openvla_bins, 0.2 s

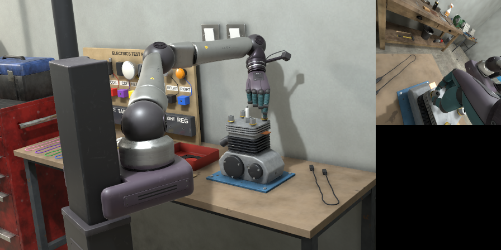R 247 -38 1721, 7 96 26, -5 26 -96, 5, tips 15 33 124, 16 60 125, 7 45 63, -10 43 56, -22 42 51. Base. Camera 1451, -7 -96 -26

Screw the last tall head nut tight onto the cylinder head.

128 128 128 127 114 124 21 127 122 129 127 134 129 128 128 128 128 128 128 128 128 128 128 128 128
